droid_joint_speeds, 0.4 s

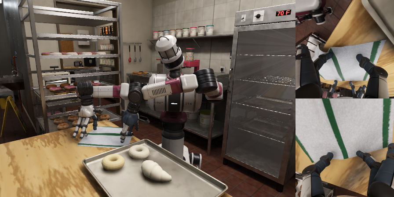R joints 141 98 74 127 -81 -104 43, 400 -447 926, -1 4 -100, 98 -21 -2, 61, tips 0 -40 145, 23 102 129, 0 38 147, -23 101 131. L joints 132 -14 77 84 120 60 79, 433 -241 919, -9 -26 -96, 98 -20 -3, 61, tips 0 40 145, 23 -96 135, 0 -39 147, -23 -102 129. Torso joints 113. Camera 1336 -10 1350, -96 -13 -24, -13 99 0

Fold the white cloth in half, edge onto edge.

[0.00, 0.00, 0.00, 0.00, 0.00, 0.00, 0.00, 0.52, 0.000, 0.000, 0.000, 0.000, 0.000, 0.000, 0.000, 0.000, 0.000, 0.000, 0.000, 0.000, -0.07, -0.06, 0.03, -0.18, -0.02, 0.06, -0.09, 0.52, 0.000, 0.000, 0.000, 0.000, 0.000, 0.000, 0.000, 0.000, 0.000, 0.000, 0.000, 0.000, 0.000]
